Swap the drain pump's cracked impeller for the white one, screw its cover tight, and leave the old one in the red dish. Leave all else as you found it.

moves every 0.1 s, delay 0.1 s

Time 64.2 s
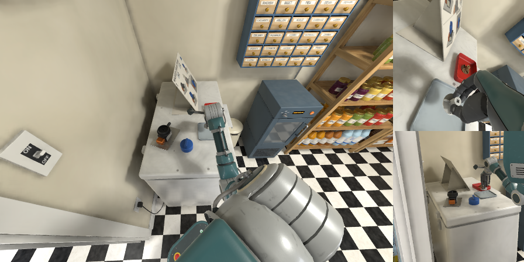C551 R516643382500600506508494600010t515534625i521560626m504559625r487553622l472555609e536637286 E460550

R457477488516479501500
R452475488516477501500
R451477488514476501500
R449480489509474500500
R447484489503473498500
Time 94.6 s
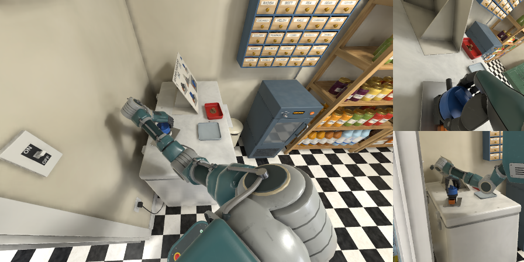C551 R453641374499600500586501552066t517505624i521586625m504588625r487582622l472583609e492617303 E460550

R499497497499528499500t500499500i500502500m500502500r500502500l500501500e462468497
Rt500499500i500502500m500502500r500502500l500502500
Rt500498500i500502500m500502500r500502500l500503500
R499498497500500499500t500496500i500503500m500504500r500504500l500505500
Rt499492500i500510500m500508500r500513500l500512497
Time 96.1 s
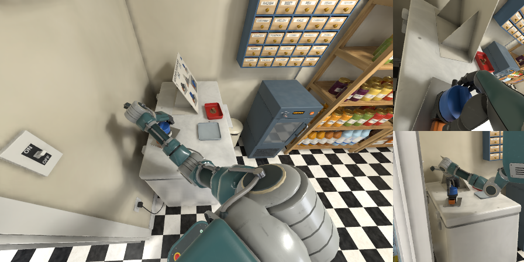C551 R452641373500600499537501593087t515496624i521598625m504598625r487599622l472597606e504624302 E460550

R499499496500437500500e565506517
R501499496500437501500e561498518
R501499496499437501500
R502499497499438501500
R502499498499438502500
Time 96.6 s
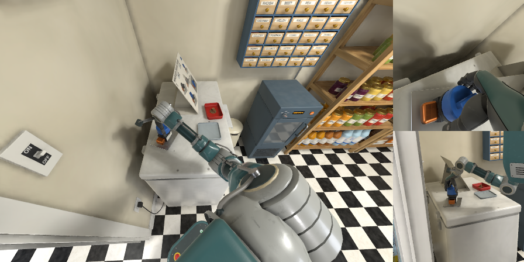C551 R452641371502600499442502581087t515496624i521598625m504598625r487599622l472597606e528625309 E460550

R503498499499438502500
R504497500499438502500e504475527
R503497501499438502500e487474527
R502498501499437501500
R502497501499437501500
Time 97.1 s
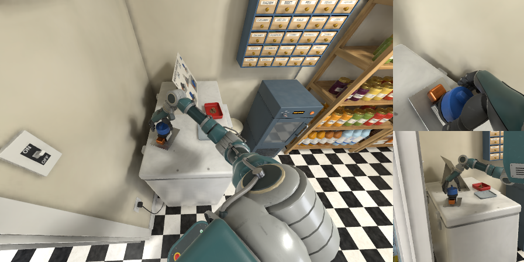C551 R453641371502600500403502475087t515496624i521598625m504598625r487599622l472597606e532610325 E460550

R502497501499438501500t500501500i500498500m500498500r500499500l500498501
R502496501499446501500t500507500i500492500m500493500r500494500l500493503
R502496501499456501500t500512500i500488500m500488500r500489500l500489503
R501496500499473500500t499511500i500488500m500488500r500489500l500489502
Rt499498500i500488500m500488500r500489500l500489501
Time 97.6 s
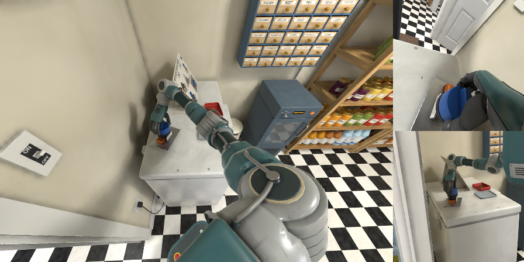C551 R455641371500600499452499412070t516503625i521588625m504589625r487591622l472588609e516596332 E460550

R499498497501509500500t499501500i500499500m500499500l500497500
R499499497501526500500t499512500i499496500m500499499l500501500
R499500498501544500500t500525499i499494500m500499499
R498500497500555500500t501528498i499490499m500495499
R497499496500561500500t501525498m500493499
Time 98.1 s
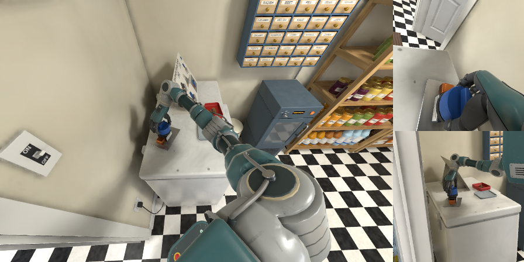C551 R454641371500600500423500436067t515504625i521586625m504588625r487583622l472584609e521600330 E460550

R496499496500563500500t502524498i500487499m501491499r501496499l500499500
R496499497501563500500e528528473
R496499497501563500500t503524498e514527473
R496499498501563500500e499525474
R496499498501563500500e484523476
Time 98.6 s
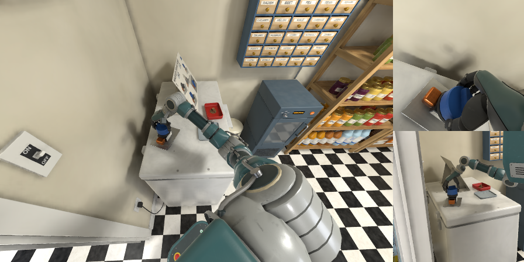C551 R453641371501600499408501539066t514505624i522586625m504588625r487583621l472583609e538616318 E460550

R497500499501563500500e469521477
R498501499501563500500t505523498m500491499r500496500
R498502500500563500500
R498502500500563499500
R498502499500556499500
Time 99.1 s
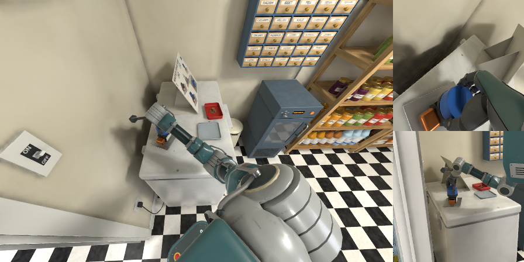C551 R452642373499600499504501600066t517506624i522587625m504589625r487583622l472583609e516625306 E460550

R499502498500546498500
R499502498500538498500
R500502498500534499500e468486502
R500502498500533499500
R500502498499533499500
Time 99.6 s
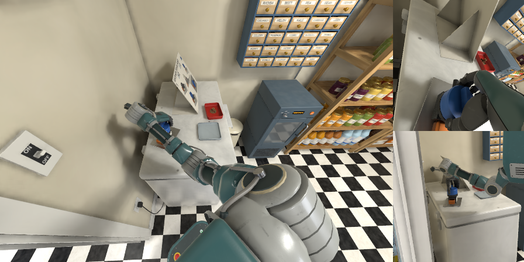C551 R452642374499600501561500579066t515506624i522587625m504589625r487584622l472583609e501621305 E460550

R500501498499534499500e464480498
R502501497499534500500t509522498i497488499m499489499r500495500e459479491
R502501495499525499500t513523499
hold
R500501492499504499500t504519499i496492500
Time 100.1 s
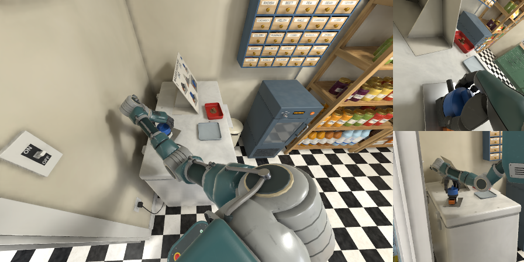C551 R453642374500600500591500542059t520510625i523582625m505589625r487587622l472583609e486613303 E460550

hold
R499501494t500517498m499489499r501493499
hold
Rt500513499i498494500m499492500r501494500
Rt500504500i499498500m500497500r501498500e494497498
Rt501500500i500501500m500501500r500501500
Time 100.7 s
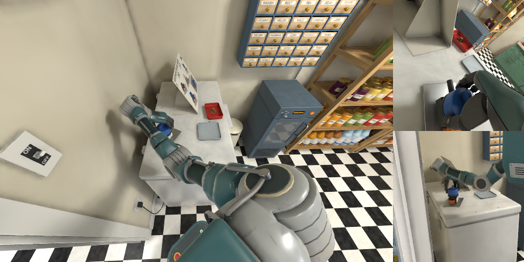C551 R453642374500600501591500542060t520510625i522582626m504589625r486587622l472583609e485613302 E460550

Rt501499500i500501500m500501500r500501500l500502500
Rt500498500i500502500m500501500r500502500l500503500
Rt500497500i499502500m500502500r500502500l500503500
R499500496t499493500i499506500m500505500r500505500l501504500
Rt497488500i498514500m500511500r501510500l500509497
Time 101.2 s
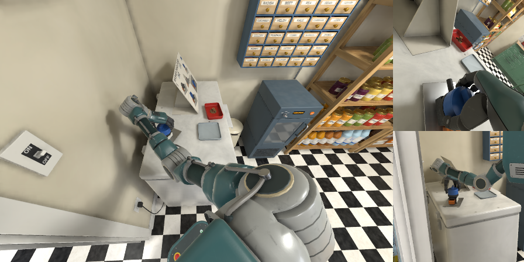C551 R453642374500600500591500541066t520508625i523586626m505592625r486590622l472586609e485613302 E460550

Rt496489500i498515499m499511500l500509497
Ri498508499m499505500r501505500l500508497
R500498499t497497500i499501500r500502500
R500493498m500497500r500501500l500505498e494497498
R500484498t499496499i500502500m501500500r500503500l500504498e489495495
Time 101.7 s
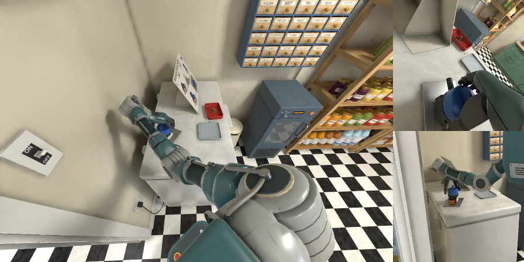C551 R453642374500600500591500541091t516495625i521600625m504602625r487599622l472597606e484612302 E460550

R500471498501498500500e483492491
R502461498502495500500m500502500r500503500l500503498e485493491
R507465497506484499500t500498500i500501500e506510494
R513475497510472498500t500498500i500501500m499502500r500502500l499502499e536528501
R517484496512463497500e556538503
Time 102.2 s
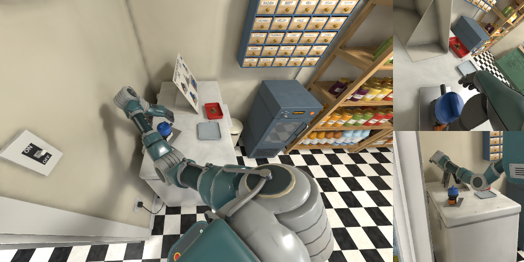C551 R455627374500600505584497554096t515490624i521603625m504603625r487603622l473599605e486616299 E460550

R517486495513459497500t500499500i500501500m500502500r500502500l499504498e564535503
R517487494513457497500e565531500
R517486494514457497500t500499500i500502500m500502500r500502500l500502499e568524500
R517487494513459497500t500499500m500501500e571516502
R516488495512462497500i500502499m500501500e571508503
